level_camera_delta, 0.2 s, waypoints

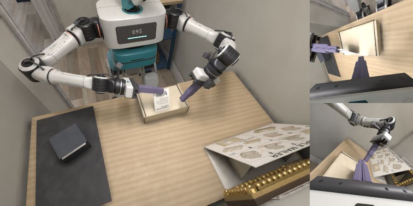R 59 581 446, 95 27 13, 26 -50 -83, 0. L 167 609 425, -47 87 -15, 83 50 26, 0. Base. Camera 751, 5 84 54, 100 -6 0

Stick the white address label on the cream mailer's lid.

R493518522500500500499 L497501499
